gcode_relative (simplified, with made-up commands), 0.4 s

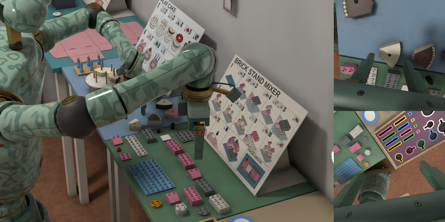R 604 -356 339, 0 0 -100, 0 -100 0, 110. L 459 234 61, 0 0 -100, 95 31 0, 56. Base. Camera 461 -1454 1081, 6 86 -51, 100 -6 1

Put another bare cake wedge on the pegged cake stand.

T2 G91 G1 X0.2 Y-1.1 Z-27.5 A0.5 B0.0 C-0.5 S56.0
